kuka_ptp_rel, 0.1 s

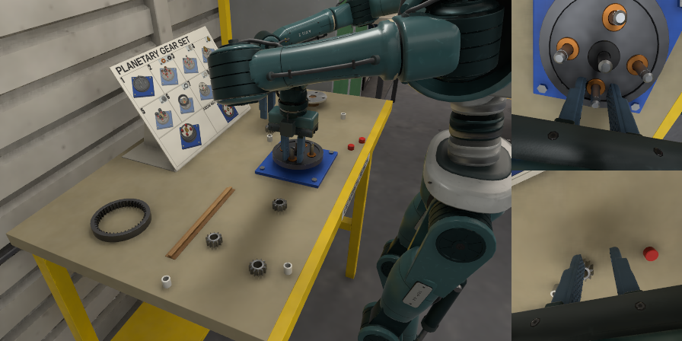R joints 71 31 -88 77 -105 78 -125, 527 -172 46, 1 0 -100, -14 -99 0, 33. L joints 81 22 -109 108 75 -71 0, 359 43 48, 0 0 -100, -100 0 0, 27. Torso joints 493. Base. Camera 58 828 563, 39 -74 -55, -90 -44 -4

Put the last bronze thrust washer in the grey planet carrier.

R: PTP_REL {A1 -0.03, A2 -0.25, A3 -0.08, A4 0.50, A5 -0.16, A6 0.11, A7 0.76}
L: GRIP(37.0)
